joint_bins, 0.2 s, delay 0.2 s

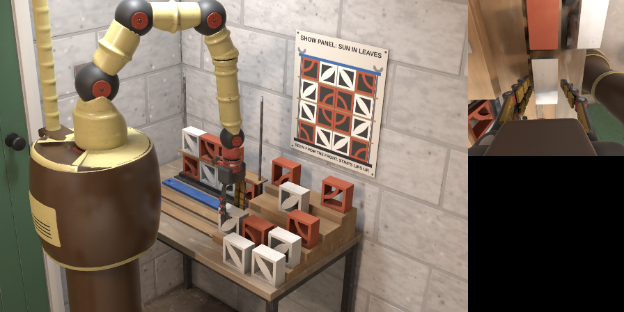R joints 19 33 50 90 -1 6 67, 443 -145 125, 0 0 -100, -100 -8 0, 67. Torso joints 410. Base. Camera -917 -1638 1255, 61 67 -41, 74 -67 1

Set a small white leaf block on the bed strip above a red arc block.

128 128 128 128 128 128 128 73 128 128 128 128
